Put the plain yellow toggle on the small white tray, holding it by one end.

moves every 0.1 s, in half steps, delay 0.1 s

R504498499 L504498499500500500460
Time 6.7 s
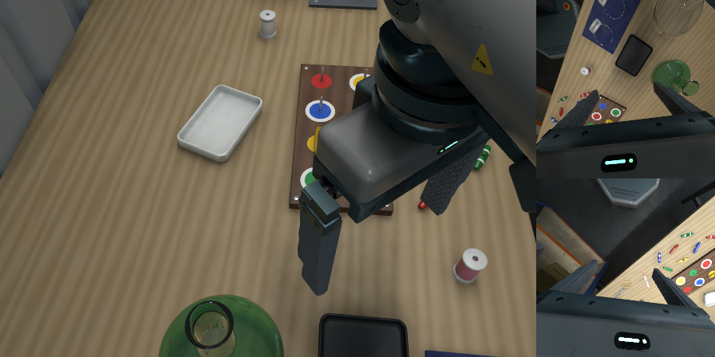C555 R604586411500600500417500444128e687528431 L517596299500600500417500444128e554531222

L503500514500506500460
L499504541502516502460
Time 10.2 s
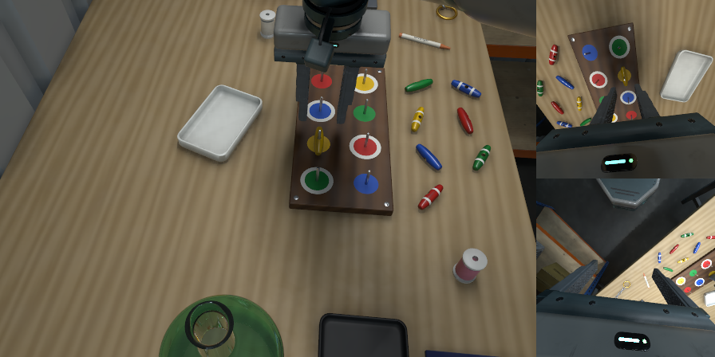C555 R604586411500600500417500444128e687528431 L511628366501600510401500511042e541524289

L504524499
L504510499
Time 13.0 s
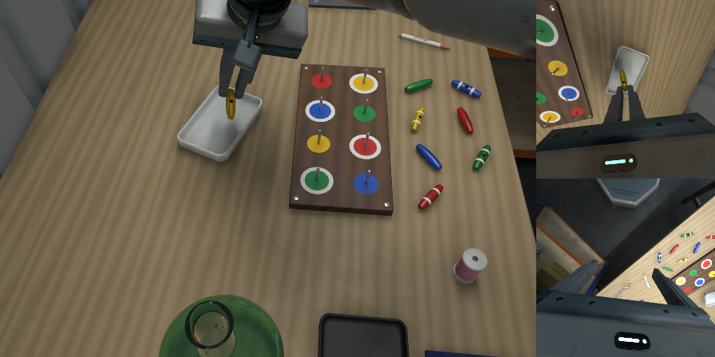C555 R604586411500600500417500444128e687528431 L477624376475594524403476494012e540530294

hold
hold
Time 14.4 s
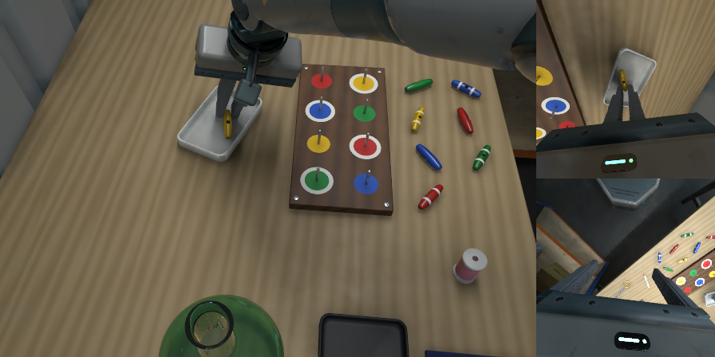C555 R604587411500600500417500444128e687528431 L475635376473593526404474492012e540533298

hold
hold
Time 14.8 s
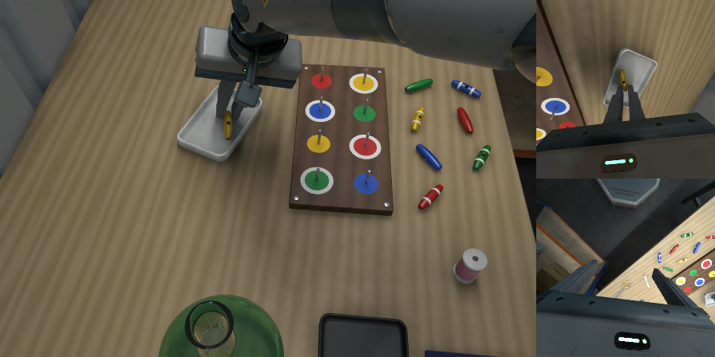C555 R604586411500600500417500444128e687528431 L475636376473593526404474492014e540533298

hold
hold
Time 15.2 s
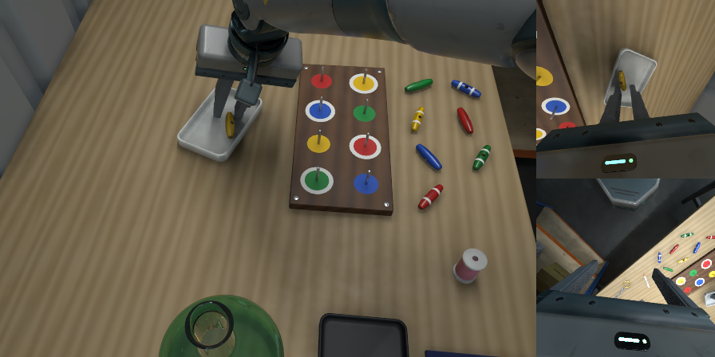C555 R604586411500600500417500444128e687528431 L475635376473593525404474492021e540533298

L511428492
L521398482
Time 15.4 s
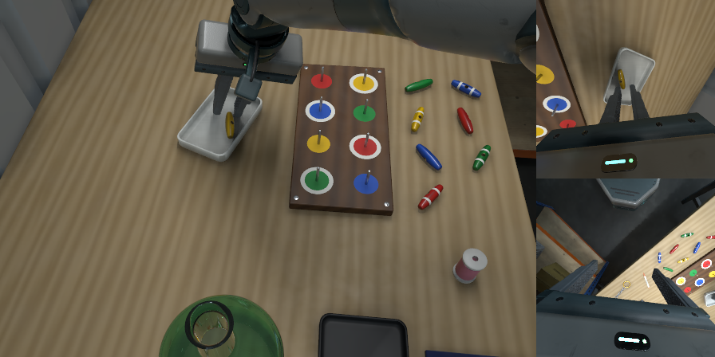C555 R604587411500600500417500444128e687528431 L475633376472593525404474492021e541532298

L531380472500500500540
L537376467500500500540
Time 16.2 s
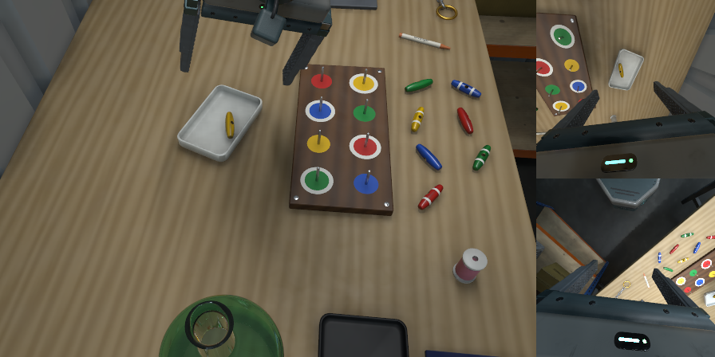C555 R604587411500600500417500444128e687528431 L481610371472593526404473492128e544516286

hold
hold
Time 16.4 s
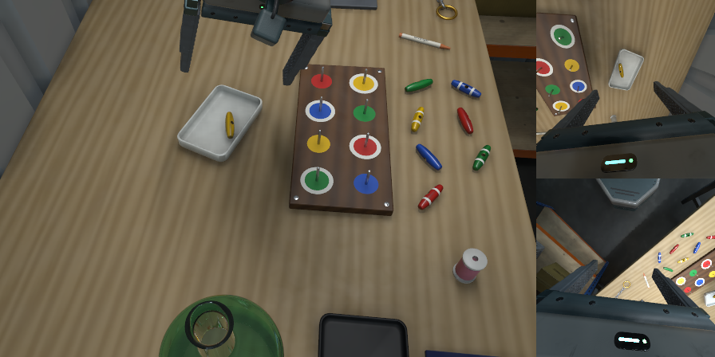C555 R604587411500600500417500444128e687528431 L481610371472592526404473492128e544516286

hold
hold
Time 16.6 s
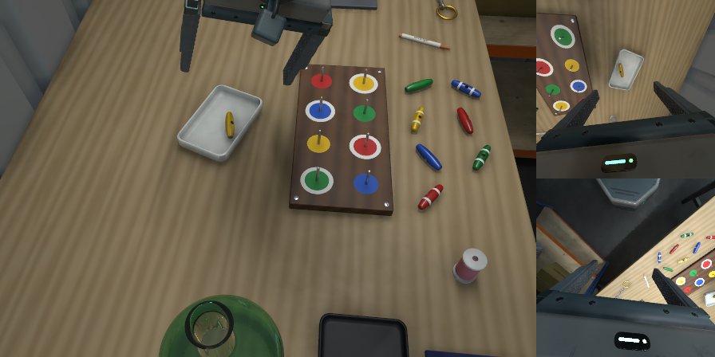C555 R604586411500600500417500444128e687528431 L481610371472592526404473492128e544516286

hold
hold
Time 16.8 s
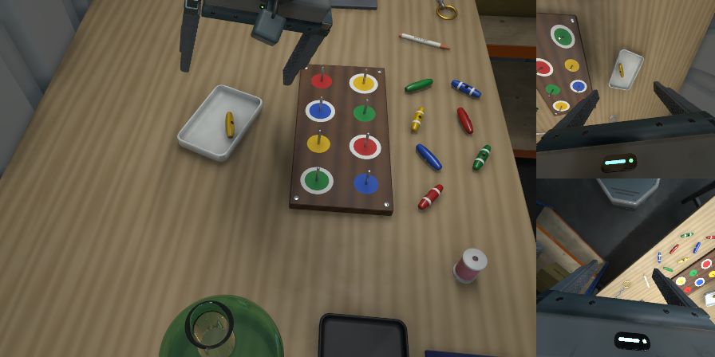C555 R604586411500600500417500444128e687528431 L481610371472593526404473492128e544516286

hold
hold
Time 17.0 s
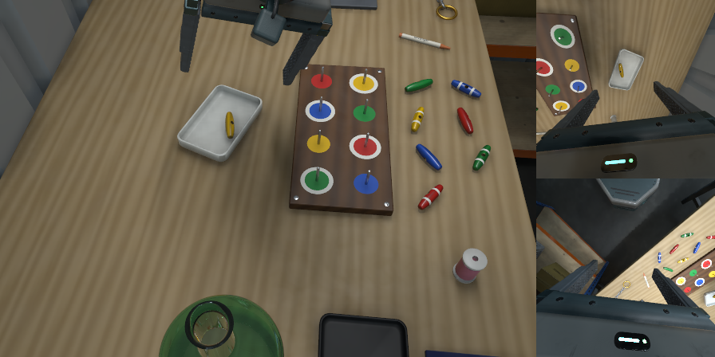C555 R604586411500600500417500444128e687528431 L481610371472593526404473492128e544516286

done
